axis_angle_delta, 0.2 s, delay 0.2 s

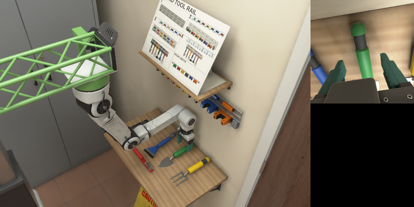R 799 -41 56, -1 0 -100, 5 -100 0, 72. Base. Camera 54 -841 1375, 41 61 -68, 83 -56 0

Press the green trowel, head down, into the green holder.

position: -0.2 -0.2 -2.8; rotation: -0.39 -0.59 0.71 0.7; gripper: 4.5
base: 0.0 0.0 0.0
